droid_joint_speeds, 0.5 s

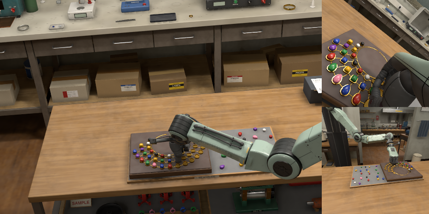R joints -41 37 64 -33 -83 62, 664 381 49, 0 0 -100, 93 -37 0, 0, tips 22 47 129, 25 63 131, 8 53 90, -14 48 80. Torso joints 699. Camera -637 890 1216, 78 -28 -56, -38 -92 -7

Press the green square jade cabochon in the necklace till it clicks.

[0.00, 0.00, -0.09, -0.01, 0.07, 0.05, 1.00, 0.002, 0.013, -0.009, 0.003, -0.017, -0.010, 0.000, -0.002, -0.007, 0.000, 0.000, -0.007, -0.001]
